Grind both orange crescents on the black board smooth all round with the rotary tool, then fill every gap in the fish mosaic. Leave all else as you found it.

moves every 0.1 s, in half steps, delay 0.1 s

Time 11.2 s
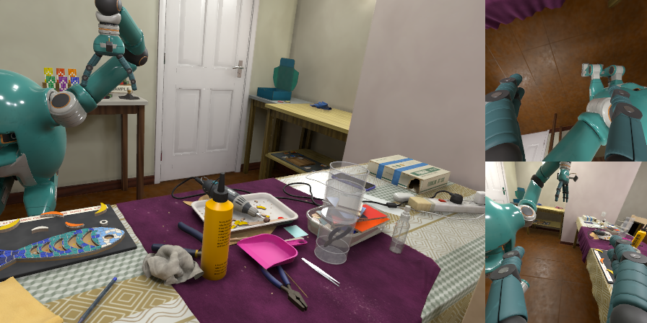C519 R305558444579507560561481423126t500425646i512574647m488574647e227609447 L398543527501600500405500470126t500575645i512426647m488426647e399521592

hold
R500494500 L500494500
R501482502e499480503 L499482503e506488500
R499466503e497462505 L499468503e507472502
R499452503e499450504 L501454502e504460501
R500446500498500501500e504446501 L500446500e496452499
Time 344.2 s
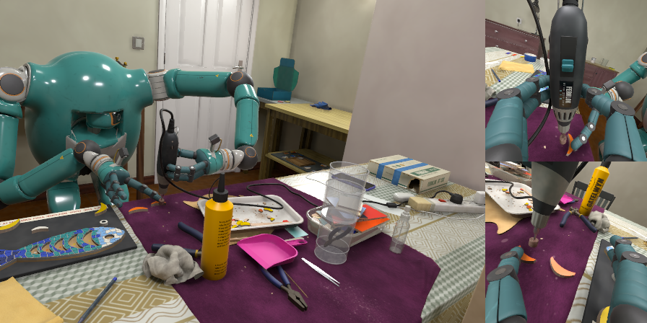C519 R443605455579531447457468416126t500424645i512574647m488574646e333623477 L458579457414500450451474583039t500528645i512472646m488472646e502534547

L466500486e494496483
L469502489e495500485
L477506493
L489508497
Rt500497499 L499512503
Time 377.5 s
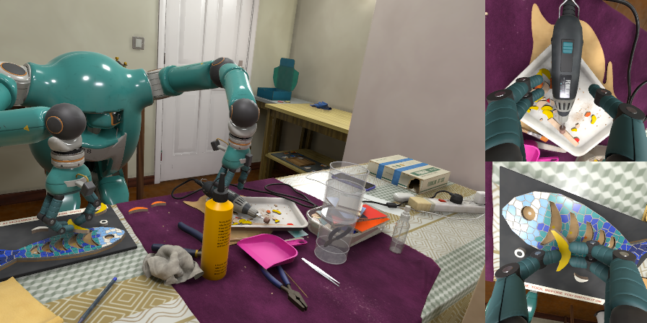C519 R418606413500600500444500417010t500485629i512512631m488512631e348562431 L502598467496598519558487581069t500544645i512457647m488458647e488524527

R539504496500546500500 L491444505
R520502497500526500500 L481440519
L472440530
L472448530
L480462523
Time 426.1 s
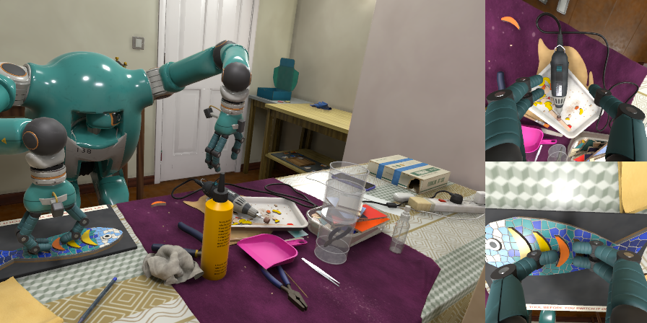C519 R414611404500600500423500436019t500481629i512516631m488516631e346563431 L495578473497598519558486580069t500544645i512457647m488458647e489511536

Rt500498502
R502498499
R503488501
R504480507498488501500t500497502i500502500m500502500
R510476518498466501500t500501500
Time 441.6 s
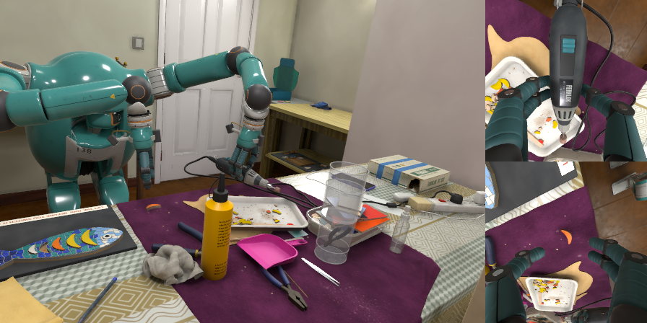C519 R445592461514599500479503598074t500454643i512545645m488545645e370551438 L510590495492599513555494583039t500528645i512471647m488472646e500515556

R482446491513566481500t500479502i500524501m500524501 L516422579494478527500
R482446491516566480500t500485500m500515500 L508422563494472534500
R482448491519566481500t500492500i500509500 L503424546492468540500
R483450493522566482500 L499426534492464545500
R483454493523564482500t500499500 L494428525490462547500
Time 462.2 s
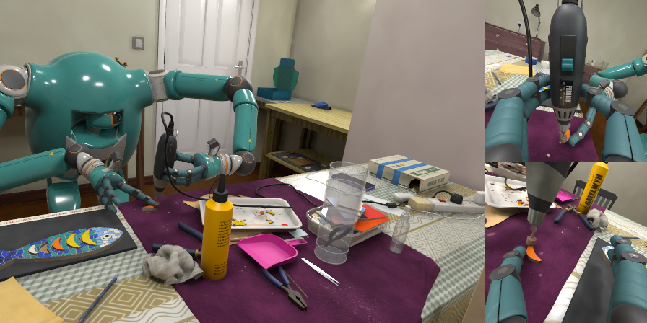C519 R441607449581532451460468414126t500428646i512574647m488574647e327602448 L458580454414496449451474584039t500528645i512471647m488472646e501538544

Rt500500501
Rt500499500
hold
Rt500499499
hold
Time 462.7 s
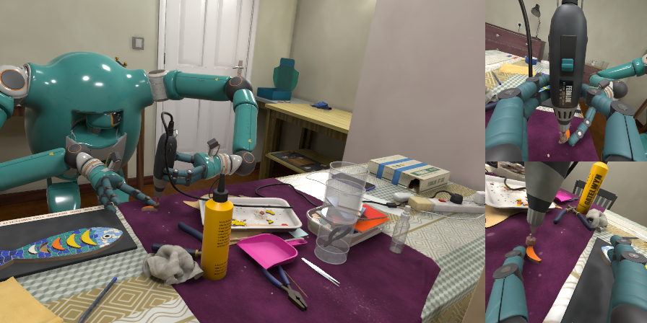C519 R440606449581532451460468414126t500427647i512574647m488574647e327602448 L458580454414496449451474584039t500528645i512471647m488472646e501538544

Rt500499499
Rt500498499
hold
hold
Rt500498499
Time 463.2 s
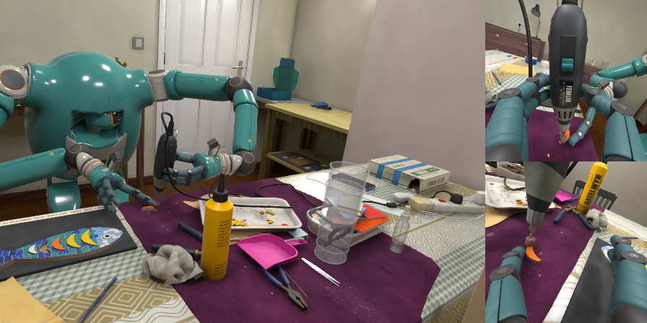C519 R441606449581532450460468414126t500426646i512574647m488574647e327602448 L458580454414496449451474584039t500528645i512471647m488472646e501538544

hold
Rt500498499
hold
Rt500497500
hold
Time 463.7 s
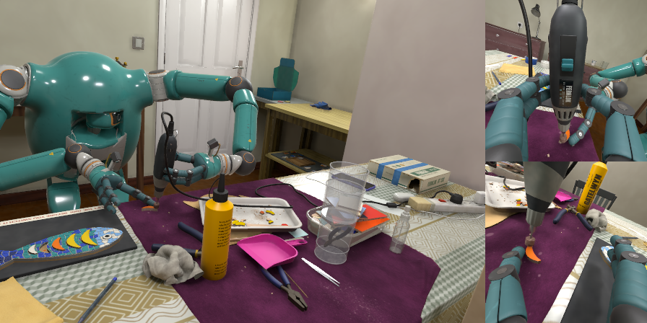C519 R441606449581532450460468414126t500426645i512574647m488574647e327602448 L458580454414496449451474584039t500528645i512471647m488472646e501538544

Rt500497499
hold
hold
Rt500497498
hold
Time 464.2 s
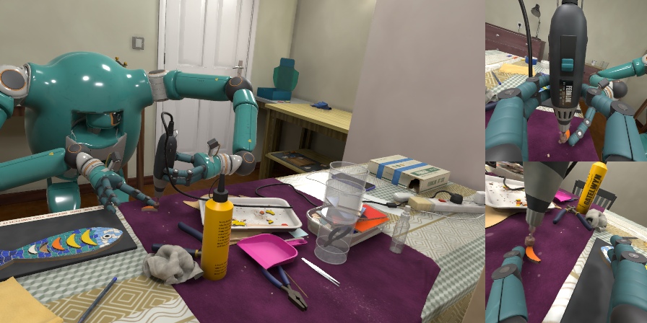C519 R440606448581532450460468414126t500426646i512574647m488574647e327602448 L458580454414496449451474584039t500528645i512471647m488472646e501538544

hold
Rt500496499
hold
hold
Rt500496498
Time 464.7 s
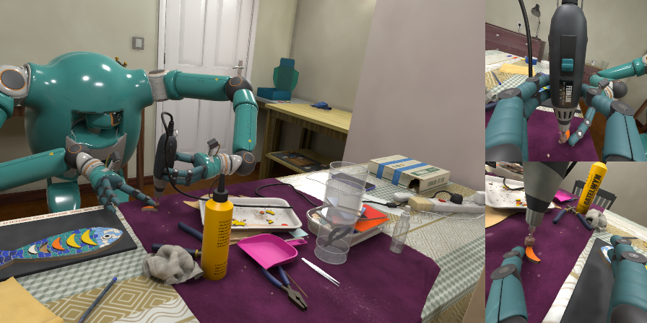C519 R440606448581531450460468414126t500425646i512574647m488574647e327602448 L458580454414496449451474584039t500528645i512471647m488472646e501538544

hold
hold
hold
Rt500496498
hold
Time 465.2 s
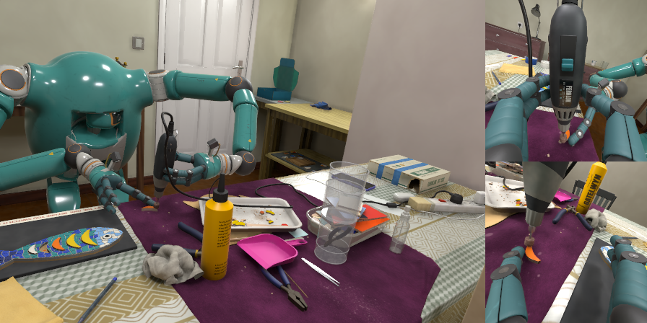C519 R440606448581531450460468414126t500425646i512574647m488574647e327602448 L458580454414496449451474584039t500528645i512471647m488472646e501538545

hold
Rt500496498
hold
hold
hold
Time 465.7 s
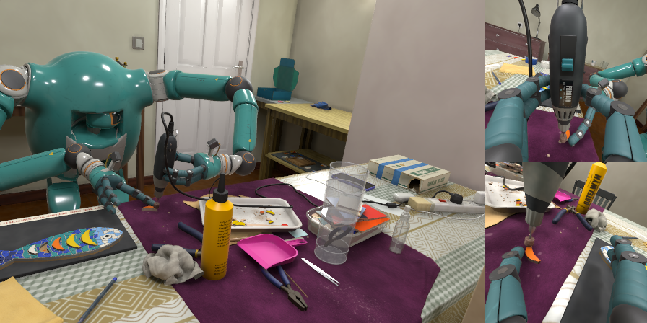C519 R440606448581531450460468414126t500425645i512574647m488574647e327602448 L458580454414496449451474584039t500528645i512471647m488472646e501538545

hold
hold
hold
hold
hold
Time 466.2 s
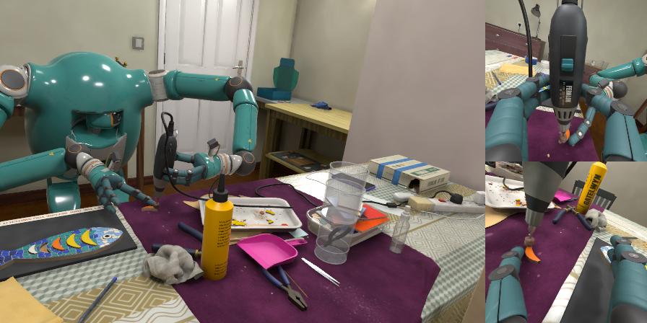C519 R440606448581531450460468414126t500425645i512574647m488574647e327602448 L458580454414496449451474584039t500528645i512471647m488472646e501538545

hold
R499506498 L501494497
R499496498 L505492496
R500486500 L506492494
R500478500 L506496492
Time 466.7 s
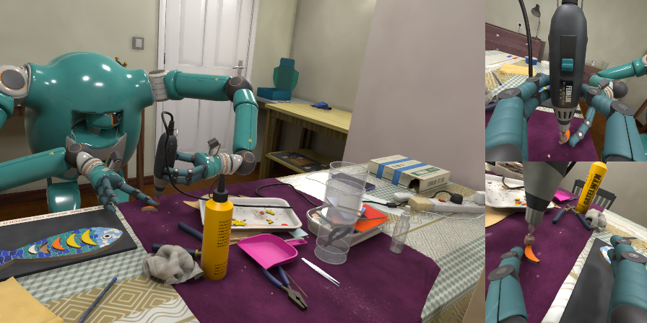C519 R440606448580532450460467415126t500423645i512574647m488574647e327601448 L458579454414496449451474584039t500528645i512471647m488472646e501538544

R502472499t500502501 L504496492
R502476499
R501486502t500503502
Rt500502501
hold
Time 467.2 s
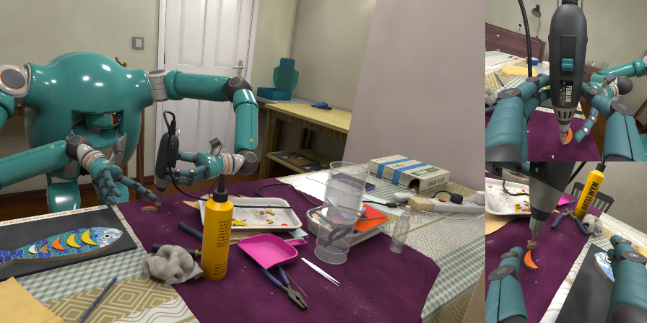C519 R441601448580533449460465415126t500424645i512574647m488574647e330600446 L459579452414496449451474584039t500528645i512471647m488472646e501538543

hold
hold
hold
hold
hold
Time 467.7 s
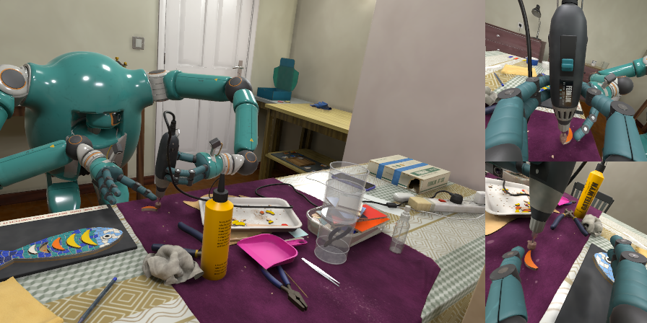C519 R441601448580533449460465415126t500425646i512574647m488574647e330600446 L459579452414496449451474584039t500528645i512471647m488472646e501538543

hold
hold
hold
hold
hold
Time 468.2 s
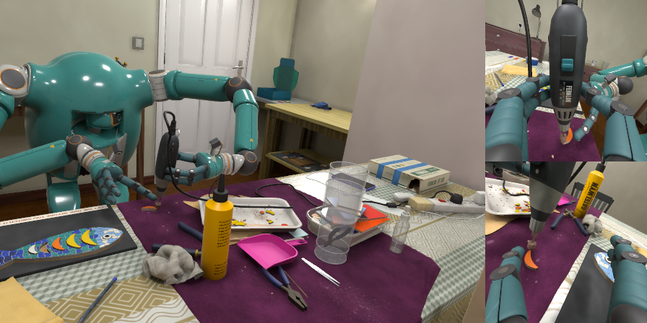C519 R441601448580533449460465415126t500425646i512574647m488574647e330600446 L459579452414496449451474584039t500528645i512471647m488472646e501538543

hold
hold
hold
hold
hold
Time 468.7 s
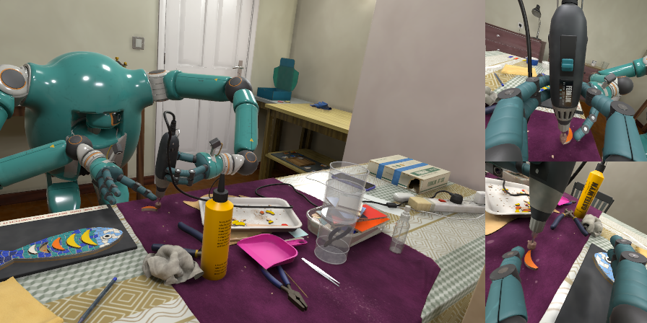C519 R441601448580533449460465415126t500425646i512574647m488574647e330600446 L459579452414496449451474584039t500528645i512471647m488472646e501538543

hold
hold
hold
hold
hold
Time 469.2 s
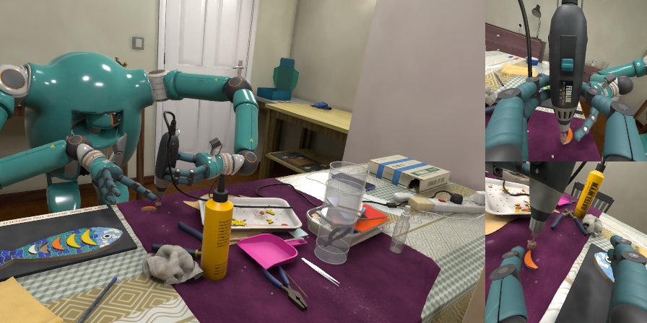C519 R441601448580533449460465415126t500425646i512574647m488574647e330600446 L459579452414496449451474584039t500528645i512471647m488472646e501538543

hold
hold
hold
hold
hold
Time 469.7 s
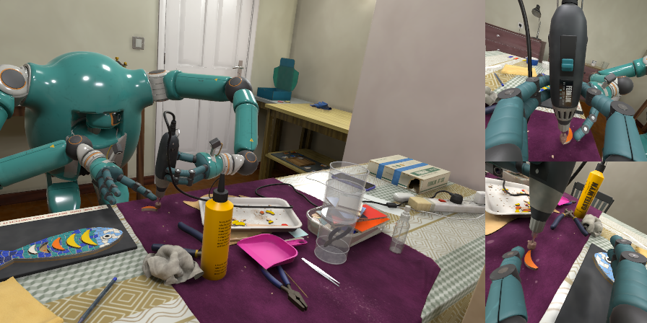C519 R441601448580533449460465415126t500425646i512574647m488574647e330600446 L459579452414496449451474584039t500528645i512471647m488472646e501538543

hold
hold
hold
hold
hold
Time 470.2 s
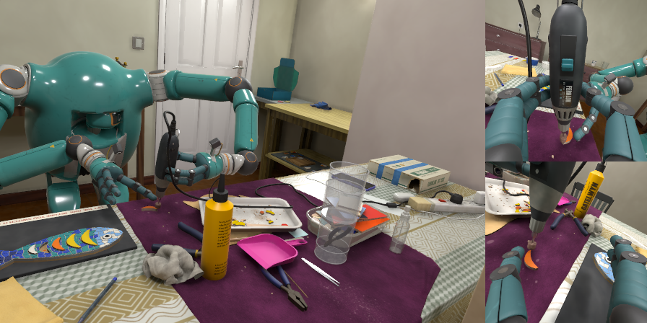C519 R441601448580533449460465415126t500425646i512574647m488574647e330600446 L459579452414496449451474584039t500528645i512471647m488472646e501538543

hold
hold
hold
R500500500500502500500e503494497
R498500501500508500500 L495498497
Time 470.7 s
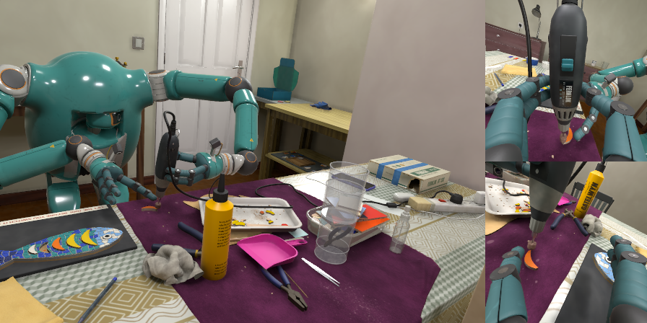C519 R441601448580533449460465415126t500425646i512574647m488574647e330600446 L459579452414496449451474584039t500528645i512471647m488472646e501538543

R494500502500514500500 L492498494501502497500
R489502506500522500500 L486498490503502495500
R486500509500528500500 L485494486502502493500
R486502509500532500500 L483494487501502491500
R485502507500532500500e546524531 L483496487503502491500
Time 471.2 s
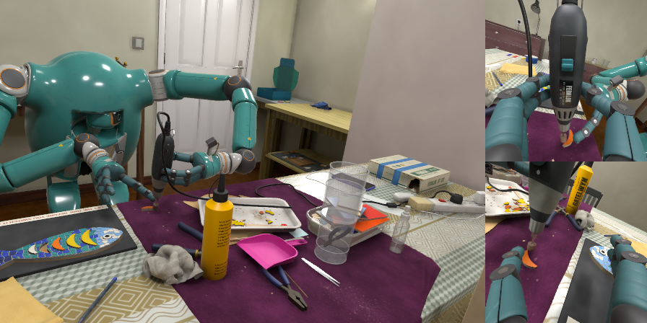C519 R439601449571533437448464422126t500425645i512574647m488574647e336604451 L457579450413500450452475584039t500528645i512471647m488472646e500537542

R485502507500532500500e547518528 L480496485504502492500
R487500506500530500500 L482494485504502492500
R489500506499526498500 L486496490502502493500
R491502505500520500500e525518530 L491496492501502496500
Re513514521 L494498496
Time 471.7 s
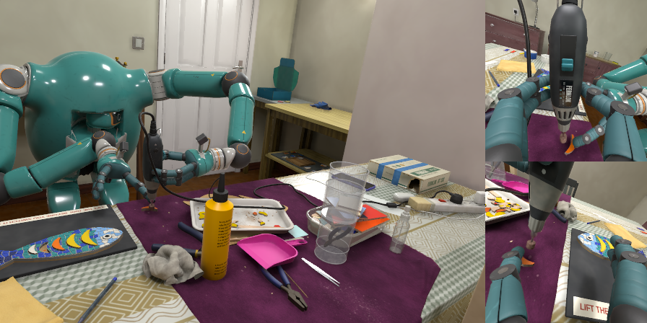C519 R435601450551532420428465440126t500425645i512574647m488574647e347609459 L452579447413508452451476584039t500528645i512471647m488472646e498534538

hold
L500498500500500500500
hold
hold
hold
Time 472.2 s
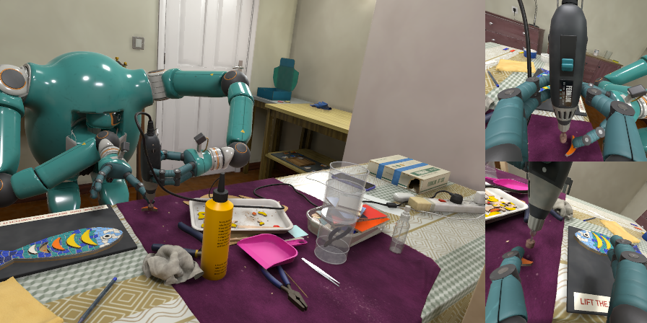C519 R434602450547533418426464443126t500425645i512574647m488574647e349611461 L452579446413509452451476584039t500528645i512471647m488472646e498533538

hold
hold
hold
hold
hold
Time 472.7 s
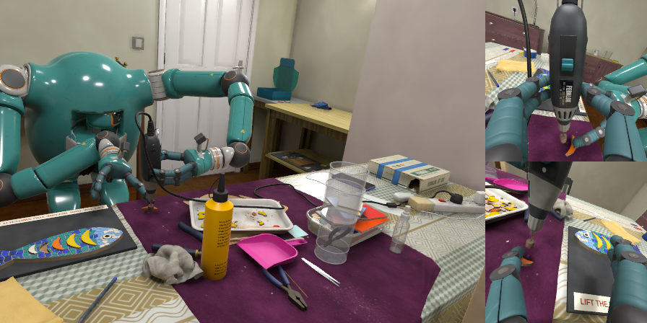C519 R434602450548533418426464443126t500425645i512574647m488574647e349611461 L452579446413509452451476584039t500528645i512471647m488472646e498533538

hold
hold
hold
hold
hold
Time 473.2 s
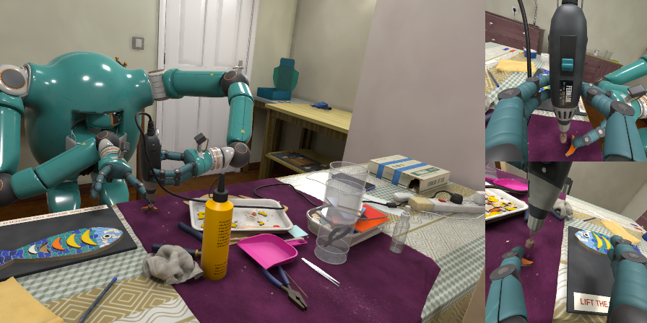C519 R434602450548533418426464443126t500425645i512574647m488574647e349611461 L452579446413509452451476584039t500528645i512471647m488472646e498533538

hold
hold
hold
R500506500
R502514499
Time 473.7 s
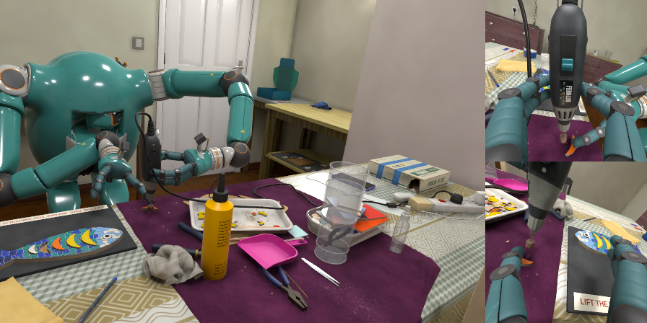C519 R434602450548533418426464443126t500425645i512574647m488574647e349611461 L452579446413509452451476584039t500528645i512471647m488472646e498533538

R502516499
R501514502
R499514503
R496516501
hold
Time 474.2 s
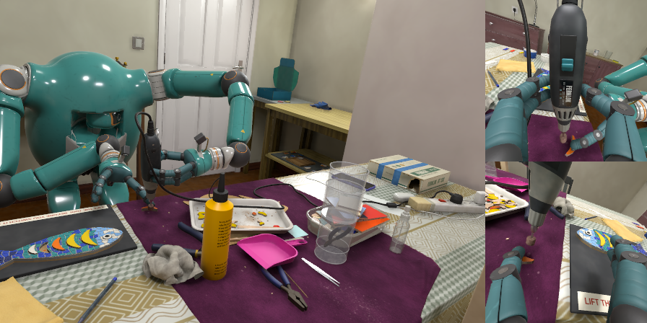C519 R434604450548532418426465443126t500426646i512574647m488574647e347612462 L452579446413509452451476584039t500528645i512471647m488472646e498533538

R497514499t500498499
Rt500497499
Rt500496499
hold
Rt500495498
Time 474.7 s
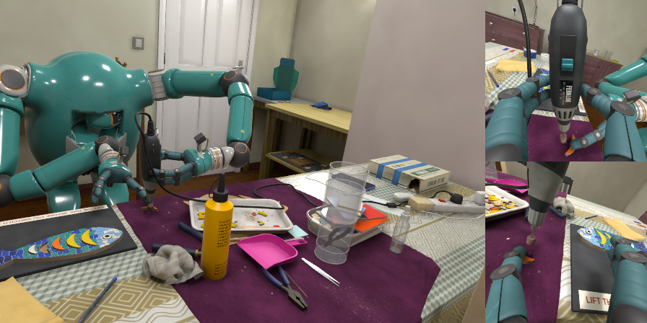C519 R434605450549532419425467442126t500427646i512574647m488574647e346613463 L452579446413509452451476584039t500528645i512471647m488472646e498533538

hold
hold
Rt500494498
Rt500494497
hold
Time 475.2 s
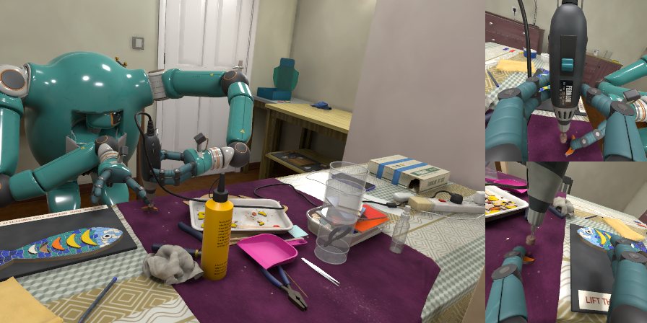C519 R434605450549532419425467443126t500427646i512574647m488574647e346613463 L452579446413509452451476584039t500528645i512471647m488472646e498533538

Rt500495497
hold
hold
Rt500495498
hold
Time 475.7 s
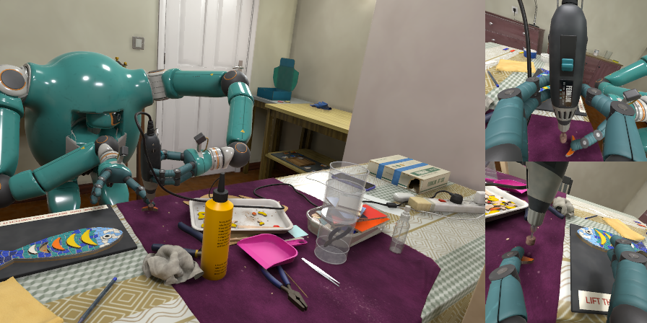C519 R434605450549532419425468443126t500425645i512574647m488574647e346613463 L452579446413509452451476584039t500528645i512471647m488472646e498533538

hold
hold
hold
hold
hold
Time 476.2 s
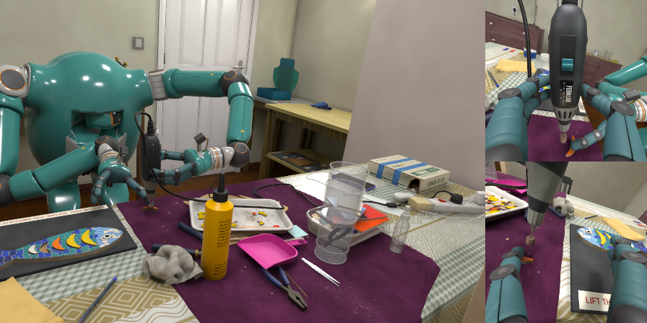C519 R434605450549532418425468443126t500425645i512574647m488574647e346613463 L452579446413509452451476584039t500528645i512471647m488472646e498533538

hold
hold
hold
hold
hold
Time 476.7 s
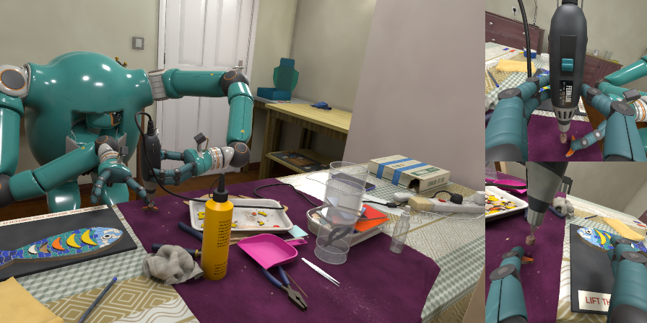C519 R434605450549532418425468443126t500425645i512574647m488574647e346613463 L452579446413509452451476584039t500528645i512471647m488472646e498533538

hold
hold
hold
hold
hold
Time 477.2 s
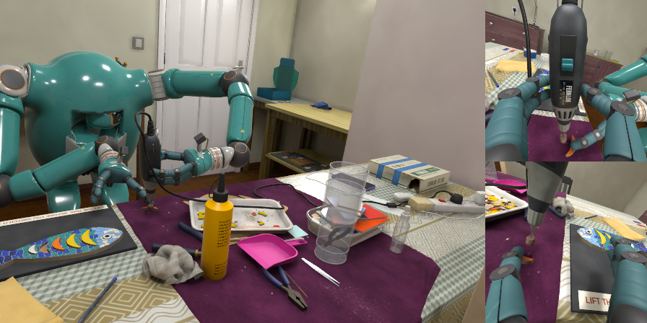C519 R434605450548532418425468443126t500425645i512574647m488574647e346613463 L452579446413509452451476584039t500528645i512471647m488472646e498533538

R498516501
R498518501
hold
hold
hold
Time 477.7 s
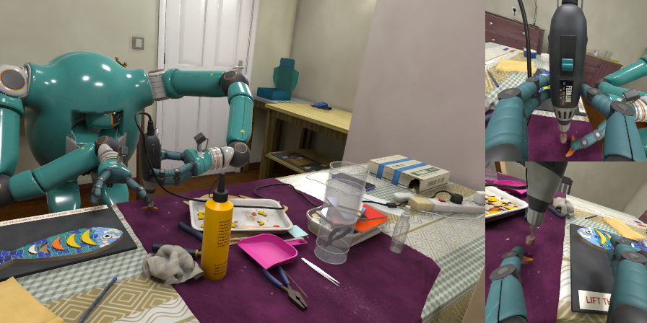C519 R434605450549531418425468443126t500425645i512574647m488574647e346613463 L452578446413509452451476584039t500528645i512471647m488472646e498533538

hold
hold
hold
hold
hold
